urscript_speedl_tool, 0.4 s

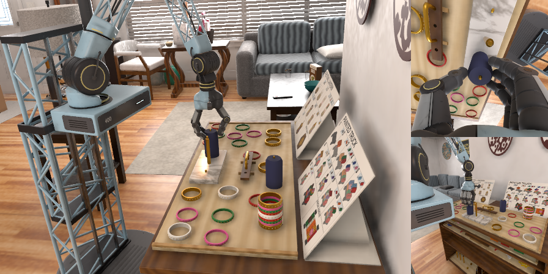R -21 582 1393, 0 100 0, -100 0 1, 54, tips 0 -38 176, 30 27 177, 0 40 179, -30 28 177. Base. Camera 723, -3 40 92, 100 7 0

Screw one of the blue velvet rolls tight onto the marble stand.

speedl(in_tool([-0.002, 0.001, -0.010, 0.00, 0.00, 0.00]), a=5)
rq_move(157)
set_thumb([0.000, -0.008, 0.000])
set_index([0.000, 0.008, 0.000])
set_middle([0.000, 0.011, 0.000])
set_ring([0.000, 0.006, 0.000])
set_base([0.000, 0.000, 0.000])
